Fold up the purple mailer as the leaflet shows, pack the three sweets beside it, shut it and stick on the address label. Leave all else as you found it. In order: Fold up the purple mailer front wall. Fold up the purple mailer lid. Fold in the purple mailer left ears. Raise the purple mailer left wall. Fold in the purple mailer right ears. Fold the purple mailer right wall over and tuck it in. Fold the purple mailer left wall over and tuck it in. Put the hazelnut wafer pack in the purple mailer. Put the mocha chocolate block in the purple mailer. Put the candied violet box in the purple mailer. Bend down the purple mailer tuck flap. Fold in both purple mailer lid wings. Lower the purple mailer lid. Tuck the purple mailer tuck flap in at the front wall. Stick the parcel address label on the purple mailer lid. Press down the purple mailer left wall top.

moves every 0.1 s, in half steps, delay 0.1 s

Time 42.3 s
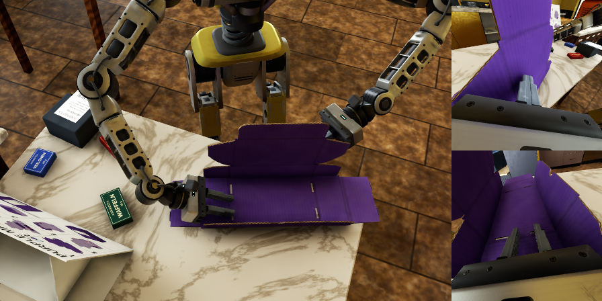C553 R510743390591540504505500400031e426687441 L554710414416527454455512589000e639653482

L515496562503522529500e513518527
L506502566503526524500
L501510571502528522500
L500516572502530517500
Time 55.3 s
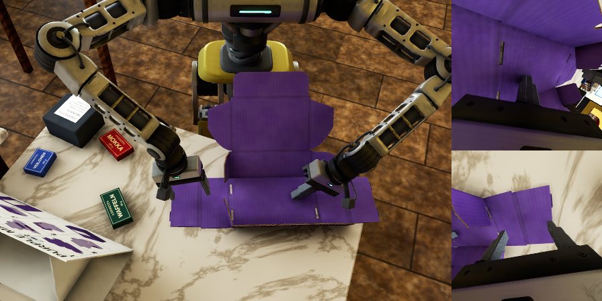C553 R483736394523597501403523496082e418646425 L550744398437578497422437498000e634671441

R490538497500500518500
R496540498
R505534498e508526493
R509520500e502524496
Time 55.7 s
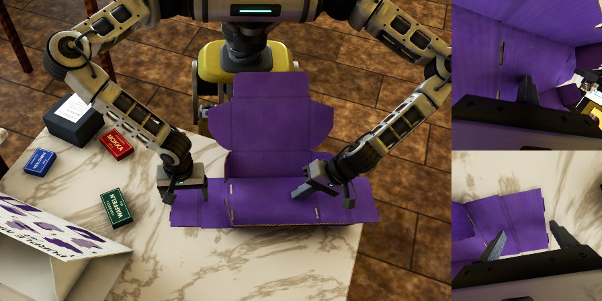C553 R480743394506600500400506496090e423648421 L550744398437578497422437498000e634670441

R512506499e503518499
R514504499
R518502500500500500500
R516492499501500512500
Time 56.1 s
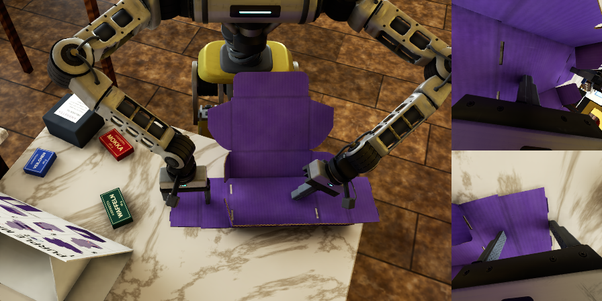C553 R481745394505600500400505497091e423652421 L550744398437578497422437498000e634671441

R518478500499500522500
R523470499499500527500
R530472500499500527500 L500520500
R532476499499500527500
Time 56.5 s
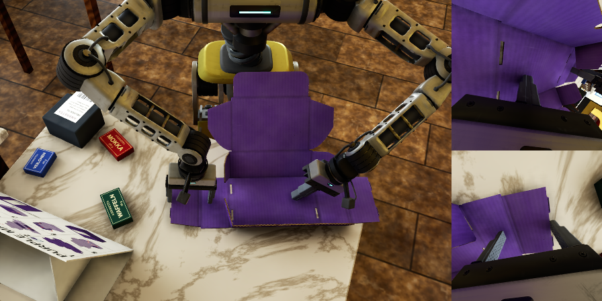C553 R482741394487599499401487497093e432649416 L550744398438578497422437498000e634671441

R531482501500498521500
R513486500501498498500
R494492499502500474500
R480502499501500464500
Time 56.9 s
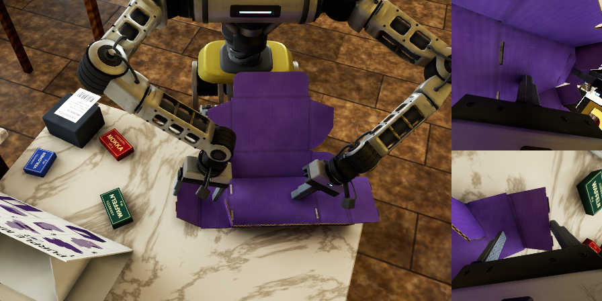C553 R485736394472596499404472497091e441646412 L550744398437578498422437498000e634671441

R476512499500500466500
R476522499501500469500
R481528497501500469500
R492526498502500467500
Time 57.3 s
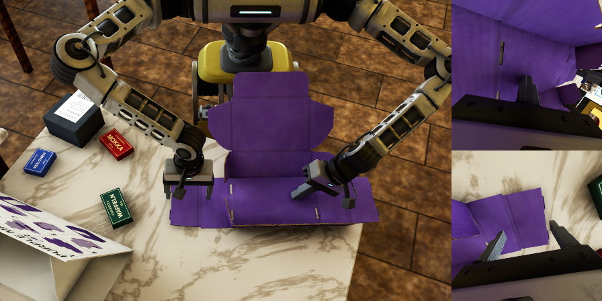C553 R481738394497600499400497497090e425648420 L550744398437578498422437498000e634671441

R501518498503500470500
R503508499500500482500
hold
hold
